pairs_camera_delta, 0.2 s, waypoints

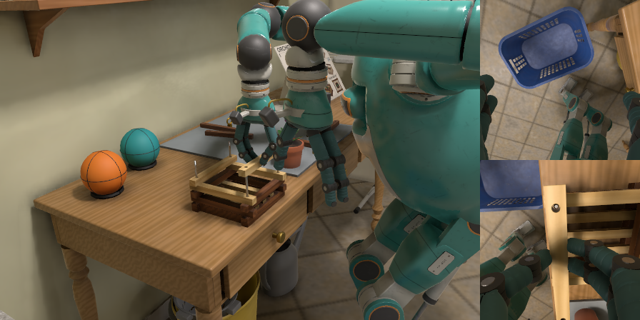R 39 -5 960, 4 91 41, -84 -19 51, 12, tips 0 -16 145, 12 13 146, -12 13 147. L 106 27 685, 5 92 39, -50 -32 81, 126, tips 0 75 145, 12 -74 147, -12 -74 147. Base. Camera 514, -5 -92 -39

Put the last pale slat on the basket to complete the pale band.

R: position x=+0 y=+5 z=+2 grip=-12 thumb thumb_x=+0 thumb_y=+22 thumb_z=-11 index index_x=+0 index_y=-17 index_z=-7 middle middle_x=+0 middle_y=-18 middle_z=-8 | base forward=+0 left=+0 turn_left=+0.0
